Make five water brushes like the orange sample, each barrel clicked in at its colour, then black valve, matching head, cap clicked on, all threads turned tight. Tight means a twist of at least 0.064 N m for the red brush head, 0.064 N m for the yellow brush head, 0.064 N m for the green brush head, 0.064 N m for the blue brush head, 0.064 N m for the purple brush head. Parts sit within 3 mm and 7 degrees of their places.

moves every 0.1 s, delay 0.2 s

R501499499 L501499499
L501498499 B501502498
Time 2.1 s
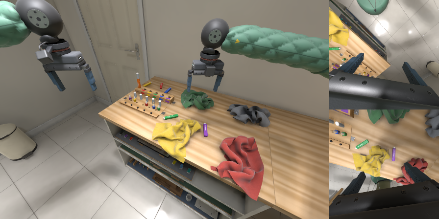C540 R541572368500600500600500503110e657536323 L416561350500600500400500497110e315527278

B504509492
B508518484
B512527476
B516534469
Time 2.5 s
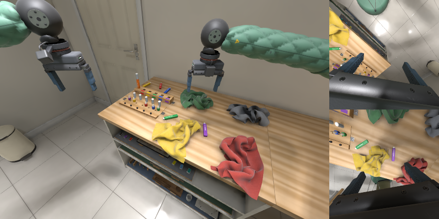C540 R540572368500600500600500503110e656537325 L416560350500600500400500497110e314527277

B519542463
B523548457
B526553452
B527556449
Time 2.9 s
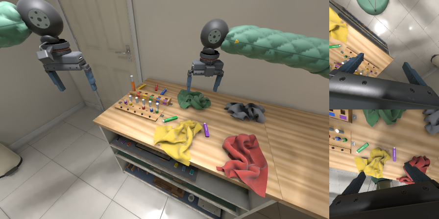C540 R540573368500600500600500503110e657537325 L416561351500600500400500497110e316527274

B528560446
B530562444
B530560445
B528558447
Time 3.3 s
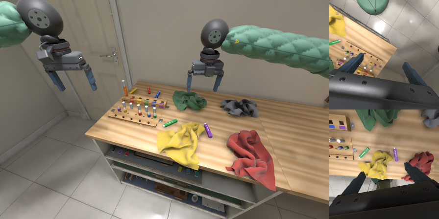C540 R540573368500600500600500503110e658537326 L416561350500600500400500497110e317527273

B527556449
B525552453
B522546459
B518539465
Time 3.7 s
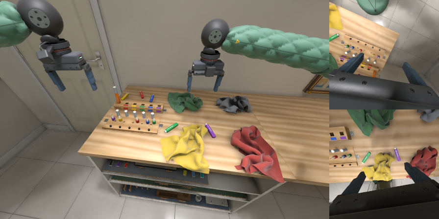C540 R541573368500600500600500503110e658537325 L416561350500600500400500497110e317527274

B514531471
B511523479
B507514487
hold
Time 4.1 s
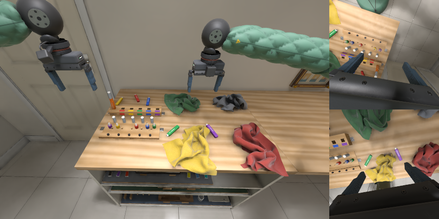C540 R541573367500600500600500503110e659536323 L417561350500600500400500497110e317527276

hold
hold
hold
hold
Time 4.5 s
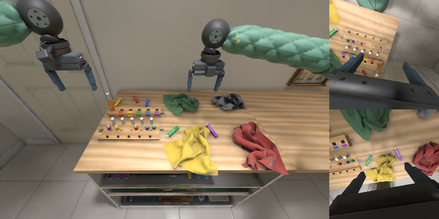C540 R541572367500600500600500503110e658537323 L417561350500600500400500497110e315527278

hold
hold
hold
R503498498 L502498499500501500460
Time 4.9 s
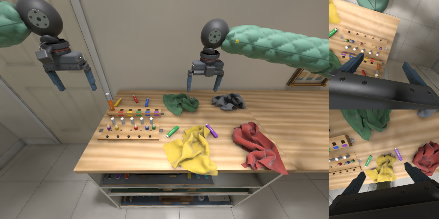C540 R541573368500600500600500503110e657536323 L416561350500600500400500497110e315527278

R513497495 L505500499502504500460
R526495491 L510504500505507500460
R540492486 L524511499507511500460
R550490483e533506460 L539518499508513500462
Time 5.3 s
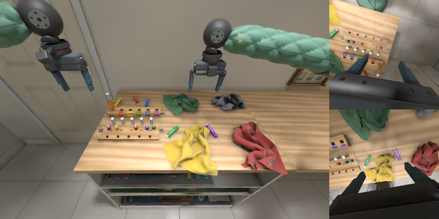C540 R544572366500600500600500503110e659537322 L417562350500600502400500501074e315527278

R554491482e534507455 L548523500507513500500
R554493482e530508455 L549525500506512499500
R553495482e528510454 L549527500505510498500
R553496482e527510451 L548526499505509498500
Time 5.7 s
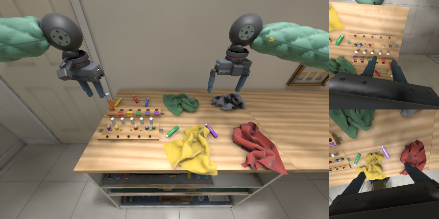C540 R564569360500600500600500503110e671539305 L433570351502599512402499519032e319526287

R553499481 L548527499505509498500
R550503482 L548527498505509498500e529501542
R537509487 L548529498505509498500e531502542
R523512492 L547529499505508498500e534505543
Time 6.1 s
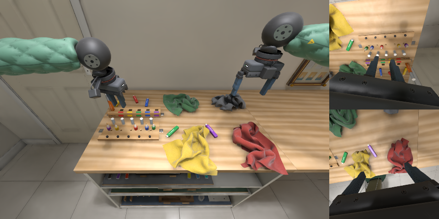C540 R586569353500600500600500503110e683543283 L453582351506598518405500532032e328525302

R509509496 L545529500504508497500e533509541
L544530499504508497500
L544531498505509497500
L544532498505509497500
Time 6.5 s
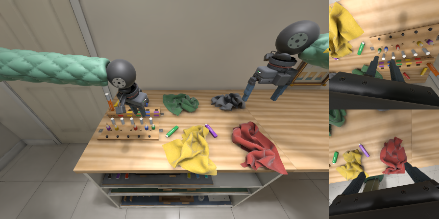C540 R595573350500600500600500503110e687547271 L473595351511597523410500543032e341526320

L543534498505510497500e535520534
L542536499505511496500e536525531
L536538499506512495500e527530524
L528539500506513495500e517533517
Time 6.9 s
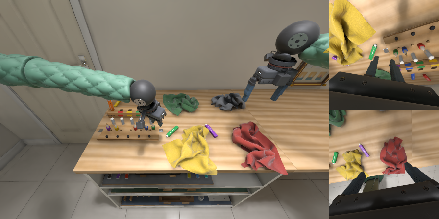C540 R594573350500600500600500503110e688547270 L492609350518594528417500555032e356533335

L518534501505510496500
L508524503503505498500
L503512502
L501504501
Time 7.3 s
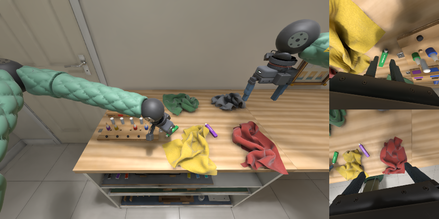C540 R594572350500600500600500503110e687547271 L502624351528591531426500567032e365544343

hold
hold
hold
hold
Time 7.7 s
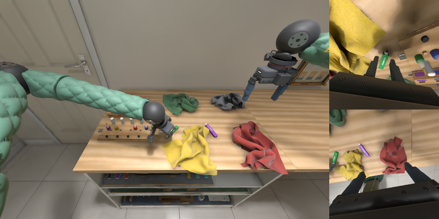C540 R594572350500600500600500503110e687547271 L503626352528591531427500568032e366547344

hold
R498497499 L498499499
R498497498 L498498498
R498497498
L499498499
hold
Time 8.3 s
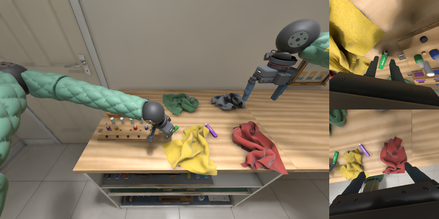C540 R594572350500600500600500503110e687547271 L503626351528591531426500568032e365547343

hold
L501505502
L503511504
L504513505
L503510504
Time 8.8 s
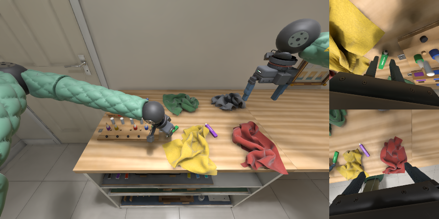C540 R594572350500600500600500503110e687547271 L503627352528591531426500568032e365548344

L502506501500501499500
hold
hold
L499498499500500500468
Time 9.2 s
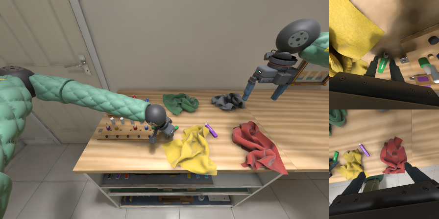C540 R594572349500600500600500503110e687547271 L505632354529591531427500568032e367551345

hold
hold
hold
hold
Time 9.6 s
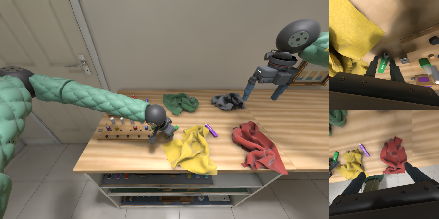C540 R594572350500600500600500503110e687547271 L505632354529591530427500568022e367552345

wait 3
L499492499500501501500e504491502
Re499499503 L499485499499504502500
L498482498496509504500
L497487498494512506500
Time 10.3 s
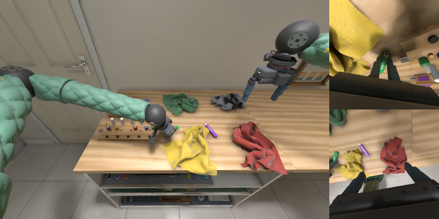C540 R594573349500600500600500503110e687548271 L505631354529591530428500569019e367552345

L496485500494514507500
L494487500494516508500e506476501
L492486501494517509500e506477501
L491485502494516509500
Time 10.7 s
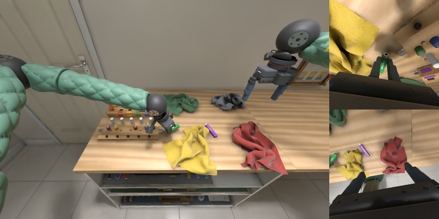C540 R594572350500600500600500503110e687547271 L503625354525595518441500581019e368542344

L489486504495515510500
L487486505496516510500
L486486506497516510500
L486486507497516510500
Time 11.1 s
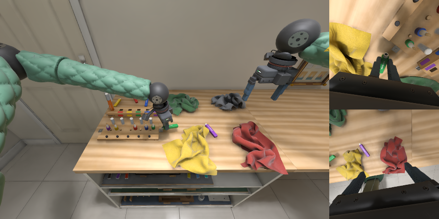C540 R594572349500600500600500503110e687547271 L500619355514599506462500593019e370533344

L485486508498516510500
L484486509498516511500e509484502
L483486510499516511500
L483486511500515511500
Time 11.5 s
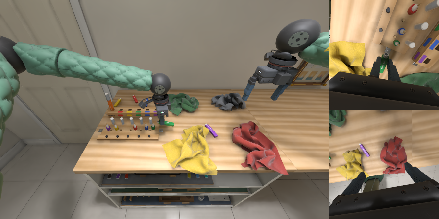C540 R594572349500600500600500503110e687547271 L494614359500600500485500599019e372527344

L482488511500515510500
L482487512501515510500
L481487513502516511500
L481488513502516511500
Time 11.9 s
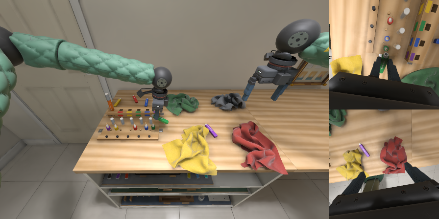C540 R594572349500600500600500503110e687547271 L487609364485599501508500600019e374521344

L482488513503516510500e507487499
L482489514504516510500e505485498
L481489515504516510500
L482490514504516510500
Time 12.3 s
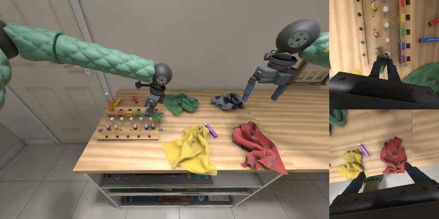C540 R594572349500600500600500503110e687547271 L479604370471595509531500595019e376515342

L481490515505516510500
L482490515506516509500
L483492514506515508500
L484493514507516508500
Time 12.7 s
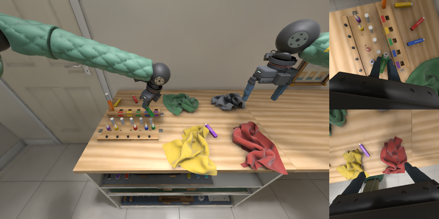C540 R594572349500600500600500503110e687547271 L472600377462589523552500585019e376509340

L484493515507516508500e498491495
L485494514507516508500
L486494513508516507500
L487496512509516506500
